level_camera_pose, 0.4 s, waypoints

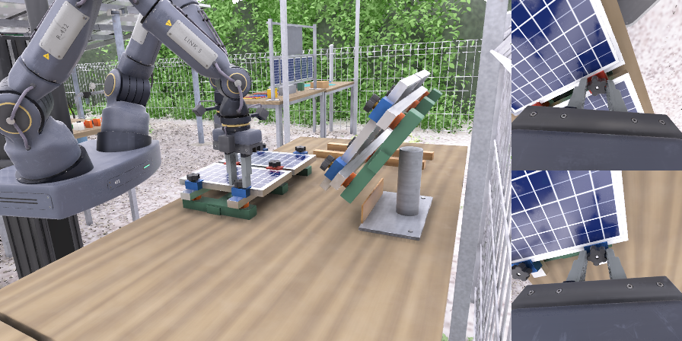R -52 273 839, 0 100 0, 78 0 -62, 31. L -86 272 1062, 0 100 0, -46 0 89, 31. Base. Camera 362, -2 29 96, 100 5 0
R487568460500600500578500438031 L479568515500600500454500589031 B500500500

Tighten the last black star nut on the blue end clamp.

R487568460500600500578500438044 L479568515500600500454500589044
